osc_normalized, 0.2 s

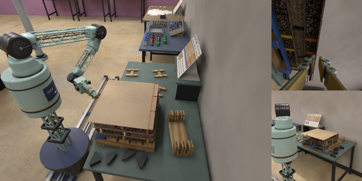R 446 61 239, 81 -58 1, -1 0 100, 15. Base. Camera 939 -824 1055, -15 76 -63, 99 17 -3

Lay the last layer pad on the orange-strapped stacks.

[0.020, -0.035, 0.038, 0.000, 0.000, 0.000, 0.83, 0.000, 0.000, 0.000]
